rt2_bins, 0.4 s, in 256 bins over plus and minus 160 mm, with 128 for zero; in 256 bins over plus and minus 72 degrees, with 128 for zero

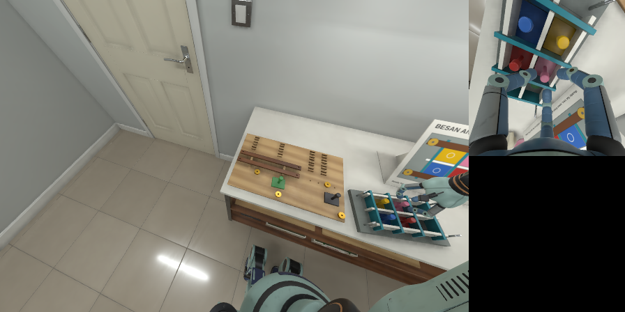R 410 -319 901, 1 1 -100, 100 8 1, 39, tips 0 -27 146, 24 13 146, -23 14 146. Base. Head 19 58. Camera 40 233 1473, 51 18 -84, 33 -94 0

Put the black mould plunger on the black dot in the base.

0 113 200 143 127 128 100 186 128 128 128 128 128 128 128 128 128 128 128 128 128 128
